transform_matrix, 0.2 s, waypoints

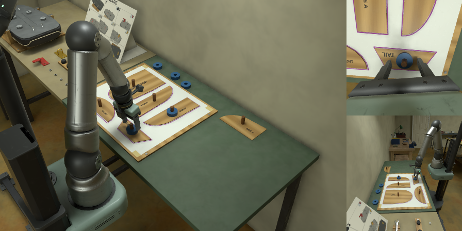R 359 213 56, 14 2 -99, 18 -98 0, 68. Base. Camera -247 -821 1119, 48 59 -65, 76 -65 -3
matrix: 0.974 0.176 0.142 0.359 0.175 -0.984 0.024 0.213 0.144 0.001 -0.990 0.056; gripper: 0.068
base: 0.000 0.000 0.000

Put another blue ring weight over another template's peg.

matrix: 0.974 0.176 0.142 0.381 0.175 -0.984 0.023 0.218 0.144 0.002 -0.990 0.092
